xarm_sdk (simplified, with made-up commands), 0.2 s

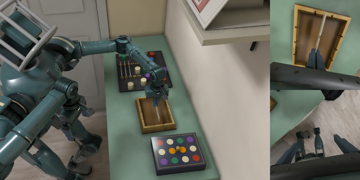R 319 -150 1093, 0 0 -100, 0 -100 0, 110. L 547 211 902, 0 0 -100, -91 -42 1, 2. Base. Camera 712 -618 1865, -22 66 -71, 95 30 -1
right.set_servo_cartesian([318.8, -149.6, 1093.4, -180.0, 0.0, 0.0])
right.set_gripper_position(850)
left.set_servo_cartesian([547.1, 210.8, 901.5, 179.7, 0.0, -65.0])
left.set_gripper_position(14)
base.move(0.0, 0.0, 0.0)

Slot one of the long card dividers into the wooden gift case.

right.set_servo_cartesian([318.9, -149.6, 1093.3, -180.0, 0.0, 0.0])
left.set_servo_cartesian([568.6, 215.5, 894.5, 180.2, -0.1, -63.0])
left.set_gripper_position(0)
base.move(-0.1, 0.0, 0.0)
